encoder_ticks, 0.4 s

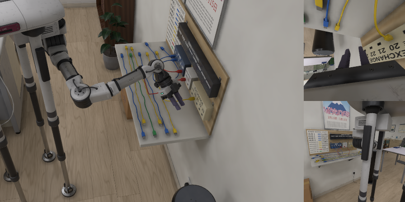R joints 100 77 -76 97 39 -83 61, 606 -578 932, 24 -66 -71, 94 33 1, 27. Torso joints 597. Base. Camera -211 -1331 1988, 47 55 -69, 81 -58 8
3191,2922,1183,3147,2488,1105,2745,27,597,0,0,2048

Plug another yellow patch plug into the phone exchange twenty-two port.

3144,2913,1165,3099,2412,996,2910,27,598,0,0,2048
